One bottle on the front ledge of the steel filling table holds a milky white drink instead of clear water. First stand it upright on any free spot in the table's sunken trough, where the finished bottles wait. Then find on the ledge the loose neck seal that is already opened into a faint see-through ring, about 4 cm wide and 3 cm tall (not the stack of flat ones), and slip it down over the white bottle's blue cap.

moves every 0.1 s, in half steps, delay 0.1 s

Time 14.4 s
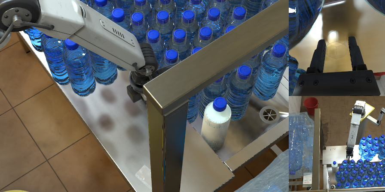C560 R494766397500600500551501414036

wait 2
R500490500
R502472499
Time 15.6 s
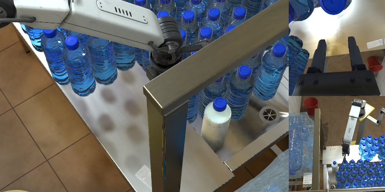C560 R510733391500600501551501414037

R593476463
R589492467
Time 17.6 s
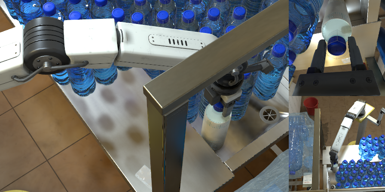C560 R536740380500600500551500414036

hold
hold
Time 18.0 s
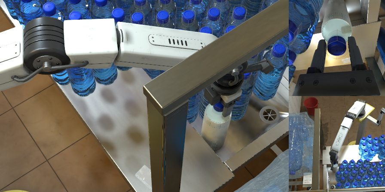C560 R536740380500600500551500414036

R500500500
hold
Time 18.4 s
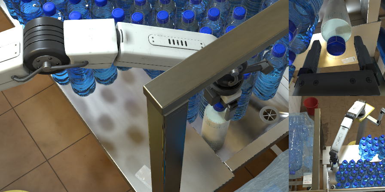C560 R536740380500600500551500414056

R499456498
R495434497
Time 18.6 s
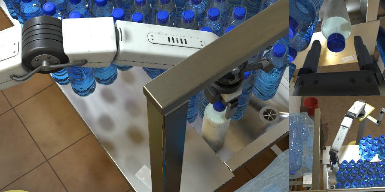C560 R536736380500600500551500414056

R481428489
R462436479
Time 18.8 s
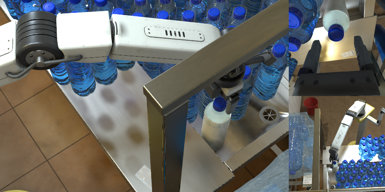C560 R535730380500600500551500414056

R456452474
R461468477
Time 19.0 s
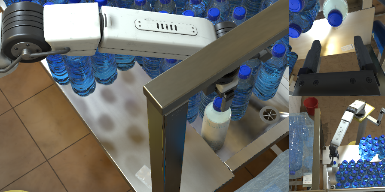C560 R530722376500600500551500414056

R476484486
R489494493
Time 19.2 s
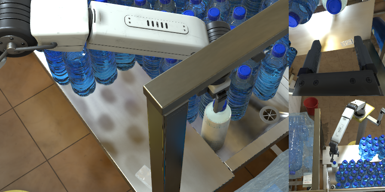C560 R527720375500600500551500414056

hold
hold
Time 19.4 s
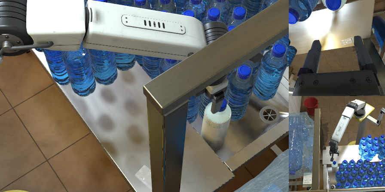C560 R526720374500600500551500414056

hold
hold
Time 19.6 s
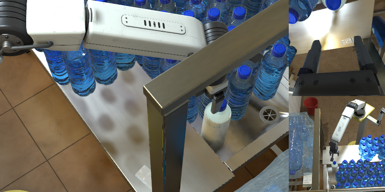C560 R526720374500600500551500414056

hold
hold
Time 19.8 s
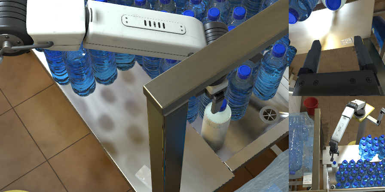C560 R526720374500600500551500414056

hold
hold
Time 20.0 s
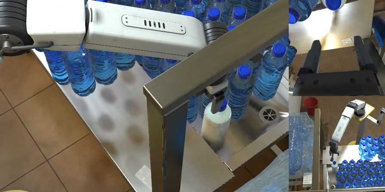C560 R526720374500600500551500414056

hold
hold
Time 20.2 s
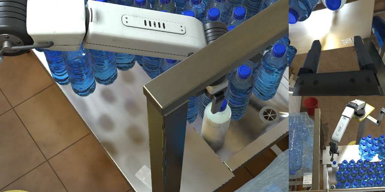C560 R526720374500600500551500414056

hold
hold
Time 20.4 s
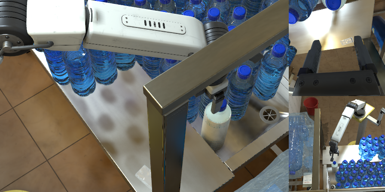C560 R526720374500600500551500414056

hold
hold
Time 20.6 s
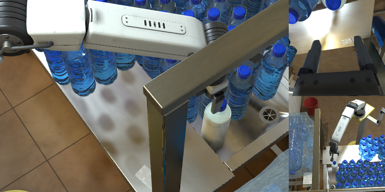C560 R526720374500600500551500414056

hold
hold
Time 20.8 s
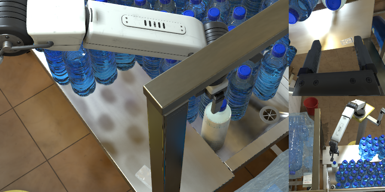C560 R526720374500600500551500414056

done
